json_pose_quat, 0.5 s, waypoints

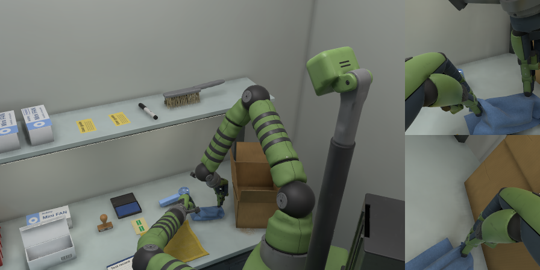R 396 -538 48, -12 6 -99, -32 -95 -2, 0, tips 17 29 146, 16 44 144, 6 36 68. L 487 -456 44, -23 -54 -81, -52 77 -36, 0, tips 16 -39 145, 14 -53 145, 7 -33 71. Camera 14 813 1283, 28 -80 -53, -94 -34 1
{"right": {"position": [0.396, -0.538, 0.048], "rotation": [0.019, -0.985, 0.162, 0.064], "gripper": 0.000, "thumb": [0.017, 0.029, 0.146], "index": [0.016, 0.044, 0.144], "middle": [0.006, 0.036, 0.068]}, "left": {"position": [0.487, -0.456, 0.044], "rotation": [0.188, 0.233, -0.922, 0.244], "gripper": 0.000, "thumb": [0.016, -0.039, 0.145], "index": [0.014, -0.053, 0.145], "middle": [0.007, -0.033, 0.071]}}

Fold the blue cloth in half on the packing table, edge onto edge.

{"right": {"position": [0.407, -0.553, 0.022], "rotation": [0.017, -0.979, 0.198, 0.052], "thumb": [0.016, 0.041, 0.146], "index": [0.017, 0.034, 0.139], "middle": [0.007, 0.037, 0.067]}, "left": {"position": [0.494, -0.465, 0.024], "rotation": [0.176, 0.237, -0.924, 0.242], "thumb": [0.015, -0.050, 0.144], "index": [0.016, -0.041, 0.140], "middle": [0.007, -0.033, 0.069]}}
